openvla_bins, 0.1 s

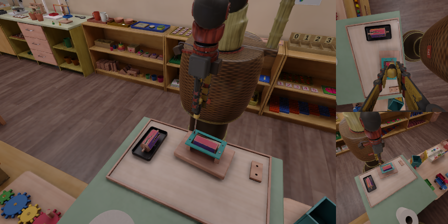R 97 -26 611, 0 75 66, 50 -57 65, 24. Camera 1312, 0 -76 -65

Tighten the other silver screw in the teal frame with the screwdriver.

128 128 128 127 160 156 29
